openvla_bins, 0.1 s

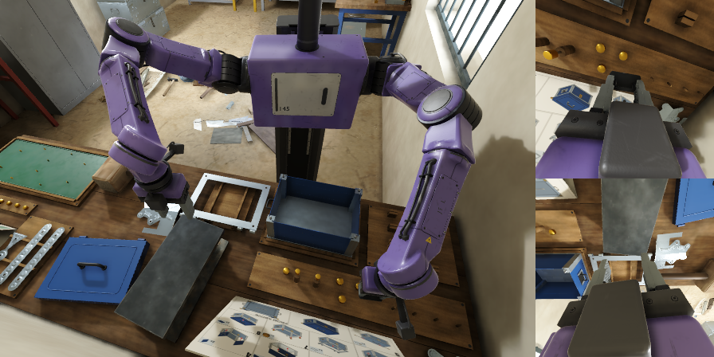R -221 80 615, 5 62 78, -99 -4 9, 56. L 257 276 619, 6 55 84, 99 9 -13, 38. Base. Camera 765, -4 -62 -78

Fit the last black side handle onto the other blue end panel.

128 128 128 128 128 128 152 129 119 127 130 104 108 77 128 128 128
